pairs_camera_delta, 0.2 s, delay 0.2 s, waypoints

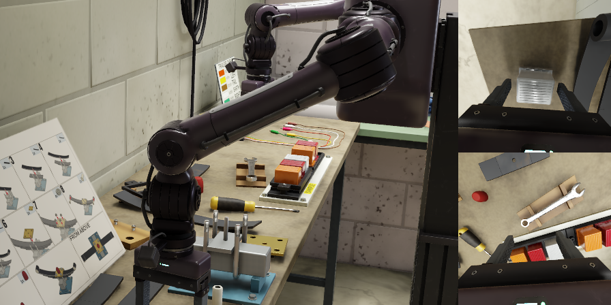R 72 -78 2055, -4 97 25, 47 -21 86, 79. L -92 266 1192, -5 96 26, -91 -15 39, 86. Base. Camera 609, 5 -97 -25

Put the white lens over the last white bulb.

R: position x=+0 y=+0 z=-1 | L: position x=+0 y=+6 z=+2 rotation rx=+0.0 ry=+0.0 rz=+0.1 grip=-3 | base forward=+0 left=+1 turn_left=+0.0
